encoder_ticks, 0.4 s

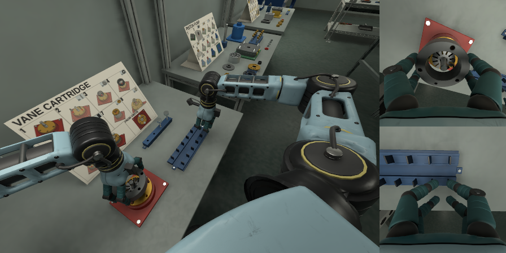R joints 72 76 -84 109 -98 81 -82, 428 -354 62, 0 0 -100, 43 -90 0, 13, tips 19 -15 131, 19 14 131, -19 14 131, -19 -14 131. L joints 92 22 -96 114 -91 85 47, 357 9 120, 0 1 -100, 71 -71 0, 86, tips 19 51 131, 19 -51 132, -19 -52 132, -19 52 131. Torso joints 675. Base. Camera 118 -46 571, 53 -38 -76, -58 -81 0
2869,2912,1092,3288,935,2966,1114,13,19,-15,131,19,14,131,-19,14,131,-19,-14,131,3093,2297,961,3343,1017,3017,2580,86,19,51,131,19,-51,132,-19,-52,132,-19,52,131,675,0,0,2048

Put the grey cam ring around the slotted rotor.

2869,2913,1092,3289,934,2966,1115,13,19,-15,131,19,15,131,-19,15,131,-19,-14,131,3094,2288,965,3342,1020,3019,2586,71,18,28,130,21,-15,130,-17,-15,129,-17,16,129,675,0,0,2048
